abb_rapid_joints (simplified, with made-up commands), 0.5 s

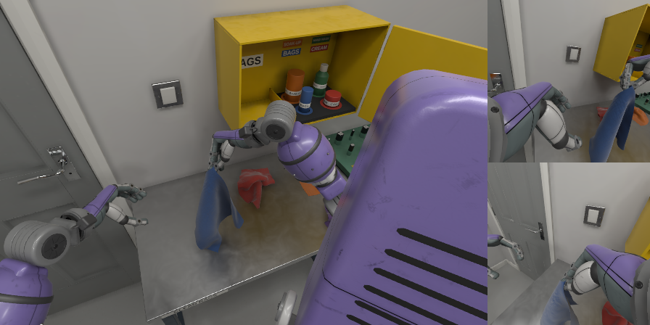R joints 92 20 -33 99 61 -93 50, 552 1 336, -13 48 -87, 97 25 -1, 0, tips 14 43 124, 22 49 125, 4 49 126, -12 47 122. L joints 72 68 -32 112 91 -51 40, 527 198 293, 5 -67 -74, -99 8 -13, 60, tips 15 -9 124, 21 -84 125, 4 -84 125, -13 -85 121. Torso joints 428. Base. Camera 89 118 824, 65 -28 -70, -38 -92 2
T_ROB_R: MoveAbsJ [92.2,20.1,-33.0,99.4,60.5,-92.7,49.8], v10, fine, tool0;
T_ROB_R: g_MoveTo 0.0;
T_ROB_R: Set_thumb [13.7,43.0,124.3];
T_ROB_R: Set_index [22.0,48.7,125.2];
T_ROB_R: Set_middle [3.6,49.3,125.7];
T_ROB_R: Set_ring [-12.5,46.6,121.9];
T_ROB_L: MoveAbsJ [71.8,68.5,-31.9,111.9,91.1,-51.1,39.7], v10, fine, tool0;
T_ROB_L: g_MoveTo 59.9;
T_ROB_L: Set_thumb [15.2,-9.4,124.2];
T_ROB_L: Set_index [20.9,-84.3,125.3];
T_ROB_L: Set_middle [3.8,-84.4,125.0];
T_ROB_L: Set_ring [-12.6,-84.8,121.3];
Set_torso [428.2];
Set_base [0.0,0.0,0.0];

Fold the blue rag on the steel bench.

T_ROB_R: MoveAbsJ [93.6,21.1,-33.4,103.8,56.0,-96.9,59.4], v40, fine, tool0;
T_ROB_R: Set_thumb [20.7,82.0,101.3];
T_ROB_R: Set_index [17.7,25.2,112.1];
T_ROB_R: Set_middle [4.9,36.6,118.6];
T_ROB_L: MoveAbsJ [59.3,74.9,-31.6,114.8,88.6,-36.6,54.2], v100, fine, tool0;
T_ROB_L: g_MoveTo 60.2;
T_ROB_L: Set_thumb [15.3,-9.2,124.2];
T_ROB_L: Set_index [20.9,-84.5,125.3];
T_ROB_L: Set_middle [3.9,-84.8,124.9];
T_ROB_L: Set_ring [-12.6,-85.0,121.3];
